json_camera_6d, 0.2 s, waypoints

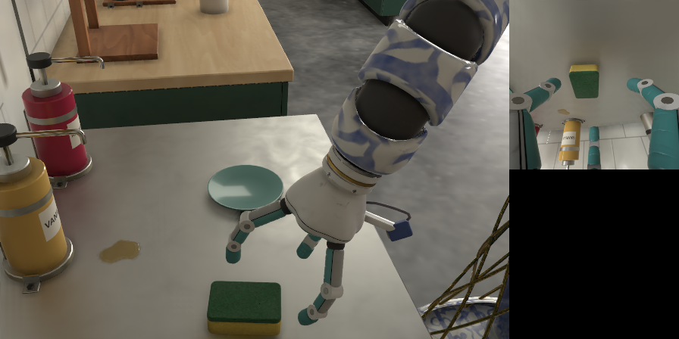R 34 122 615, -41 76 51, -50 28 -82, 108, tips 0 -62 146, 53 31 146, -53 31 146. Camera 552, 0 -83 -56
{"arm": {"position": [0.034, 0.122, 0.615], "rotation": [0.762, 0.591, -0.264, -0.499, 0.277, -0.821], "gripper": 0.108, "thumb": [0.000, -0.062, 0.146], "index": [0.053, 0.031, 0.146], "middle": [-0.053, 0.031, 0.146]}}

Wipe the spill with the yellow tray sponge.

{"arm": {"position": [0.034, 0.125, 0.618], "rotation": [0.761, 0.605, -0.234, -0.489, 0.298, -0.820], "gripper": 0.108, "thumb": [0.000, -0.062, 0.146], "index": [0.053, 0.031, 0.146], "middle": [-0.054, 0.031, 0.146]}}
